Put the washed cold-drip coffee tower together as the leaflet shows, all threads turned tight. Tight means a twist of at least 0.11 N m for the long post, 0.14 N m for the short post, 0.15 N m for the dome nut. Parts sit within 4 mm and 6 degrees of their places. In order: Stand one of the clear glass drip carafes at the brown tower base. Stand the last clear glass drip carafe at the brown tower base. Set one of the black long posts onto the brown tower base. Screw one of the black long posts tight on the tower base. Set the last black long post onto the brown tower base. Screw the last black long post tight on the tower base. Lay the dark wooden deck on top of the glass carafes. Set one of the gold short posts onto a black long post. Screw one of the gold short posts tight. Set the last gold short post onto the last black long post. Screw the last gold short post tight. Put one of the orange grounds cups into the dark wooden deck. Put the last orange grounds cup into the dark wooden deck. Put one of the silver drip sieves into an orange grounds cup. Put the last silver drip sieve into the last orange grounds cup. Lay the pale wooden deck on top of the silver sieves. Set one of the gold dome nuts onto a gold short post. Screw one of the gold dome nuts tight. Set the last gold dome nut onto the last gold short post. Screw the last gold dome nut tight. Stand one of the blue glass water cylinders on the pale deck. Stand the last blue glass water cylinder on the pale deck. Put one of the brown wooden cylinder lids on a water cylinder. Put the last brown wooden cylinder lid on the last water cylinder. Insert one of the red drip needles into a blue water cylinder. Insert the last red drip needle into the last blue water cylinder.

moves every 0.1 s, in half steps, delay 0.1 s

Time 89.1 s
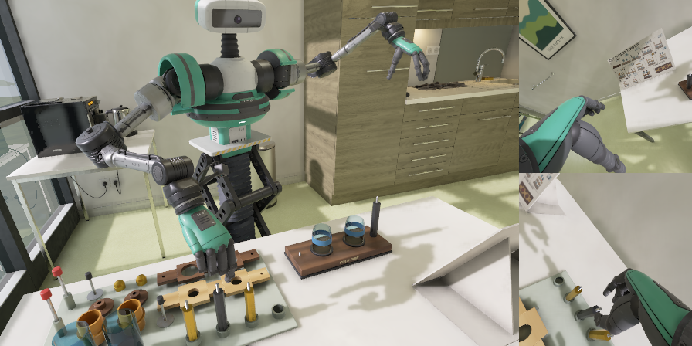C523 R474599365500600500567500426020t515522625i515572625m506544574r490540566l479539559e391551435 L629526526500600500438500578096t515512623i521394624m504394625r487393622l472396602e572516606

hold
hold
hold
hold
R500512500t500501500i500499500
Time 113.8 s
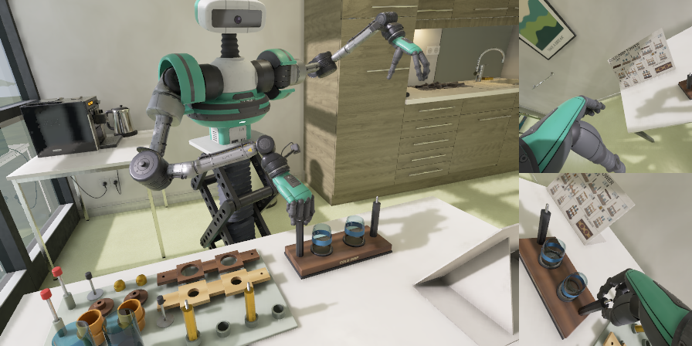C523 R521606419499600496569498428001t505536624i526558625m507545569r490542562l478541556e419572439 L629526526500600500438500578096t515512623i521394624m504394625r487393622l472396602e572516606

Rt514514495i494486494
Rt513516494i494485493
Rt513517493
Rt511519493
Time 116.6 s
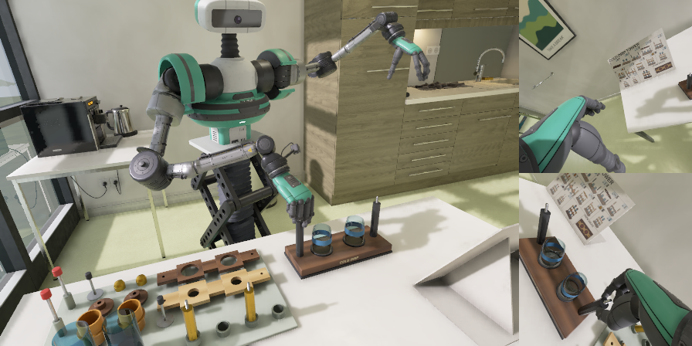C523 R521606419499600497569498428008t516531624i516563625m507545569r490542562l478541556e419572439 L629526525500600500438500578096t515512623i521394624m504394625r487393622l472396602e572516606

Rt496497499i504502499
Rt489501500i510499500
Rt486505500i514495500
Rt488507500i512493500
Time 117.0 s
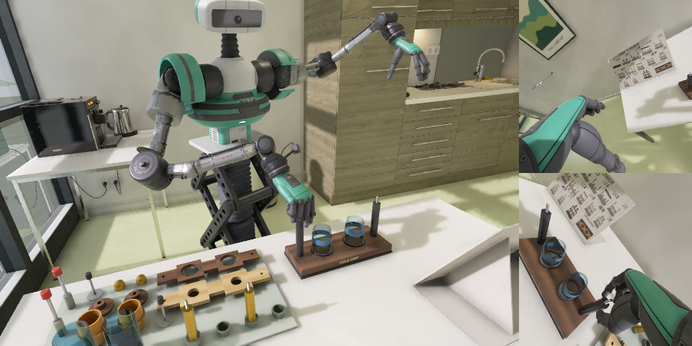C523 R521606419499600497569498428013t511527624i520567625m507545569r490542562l478541556e419572439 L629526526500600500438500578096t515512623i521394624m504394625r487393622l472396602e572516606

Rt497510500i504491499
Rt507513499i496487497
Rt513516497i491483494
Rt515511498i493488496
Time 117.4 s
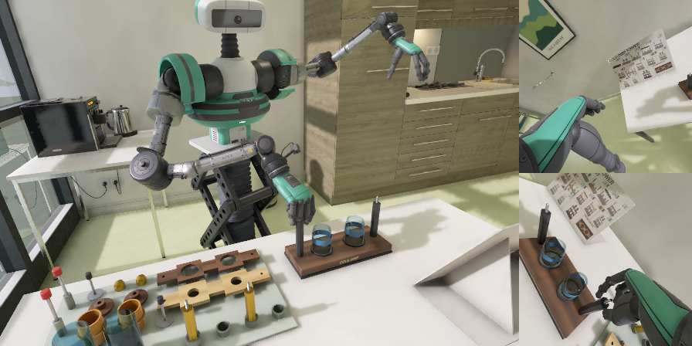C523 R521606419499600497569498428000t502537624i529557624m507545569r490542562l478541556e419572439 L629526526500600500438500578096t515512623i521394624m504394625r487393622l472396602e572516606

hold
Rt515511497
Rt514513496i494487494
Rt513515494i494486493
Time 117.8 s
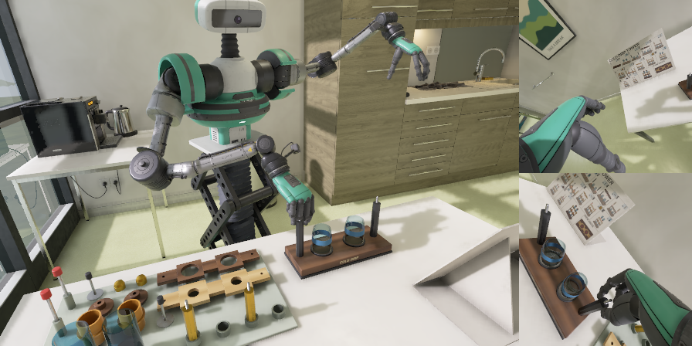C523 R521606419499600497569498428002t506535625i526558625m507545569r490542562l478541556e419572439 L629526526500600500438500578096t515512623i521394624m504394625r487393622l472396602e572516606

Rt513516494i494485493
Rt512518493i496484493
Ri497483493
Rt509520492
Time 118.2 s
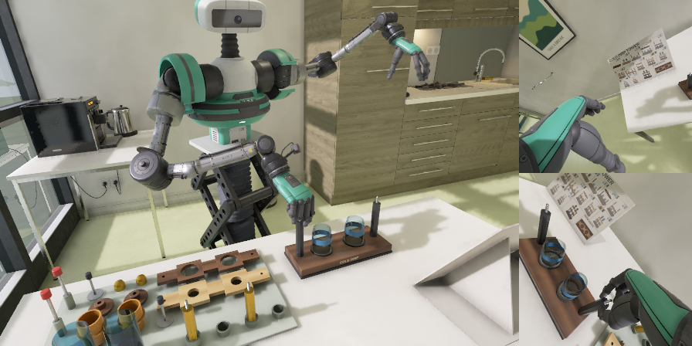C523 R521606419499600497569498428006t512532625i519562625m507545569r490542562l478541556e419572439 L629526526500600500438500578096t515512623i521394624m504394625r487393622l472396602e572516606

Rt502500499i497501500
Rt501497499i499503500
Rt500496500i499505500
Rt497497500i502503500
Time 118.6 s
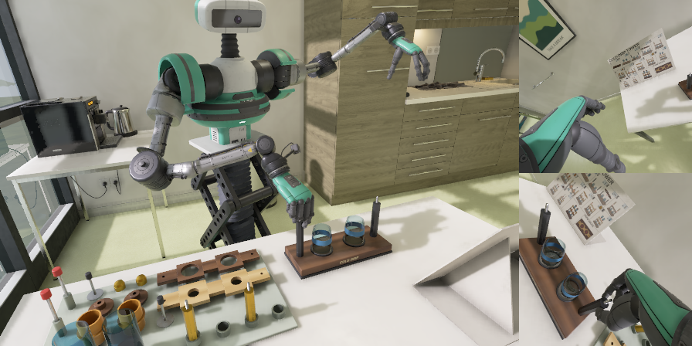C523 R521606419499600497569498428010t516530624i515564625m507545569r490542562l478541556e419572439 L629526526500600500438500578096t515512623i521394624m504394625r487393622l472396602e572516606

Rt491499500i507500500
Rt486504500i512496500
Rt486507500i513493500
Rt493508499i508492499
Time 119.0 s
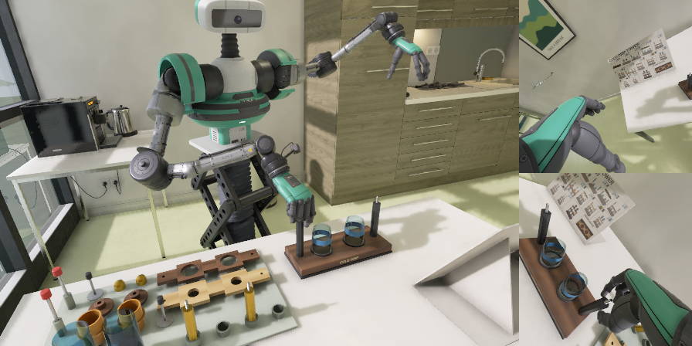C523 R521606419499600497569498428012t508528624i522566625m507545569r490542562l478541556e419572439 L629526526500600500438500578096t515512623i521394624m504394625r487393622l472396602e572516606

Rt503512499i499489498
Rt511515497i493485495
Rt513516497i492484494
R500500500t515510498i494488495
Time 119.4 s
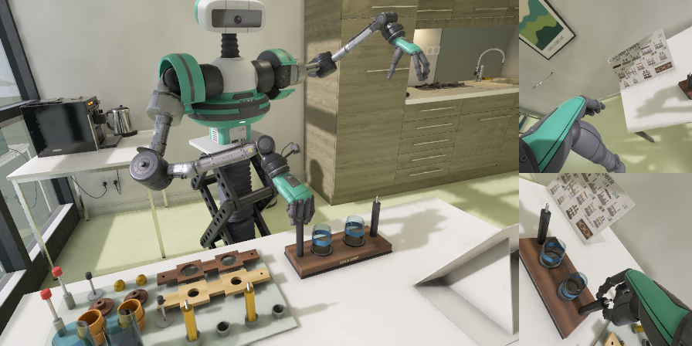C523 R521606419499600497569498428000t502537624i528557625m507545569r490542562l478541556e419572439 L629526526500600500438500578096t515512623i521394624m504394625r487393622l472396602e572516606

Rt515511498
Rt515512496i494488494
Rt515514495
Rt515515494i494486493
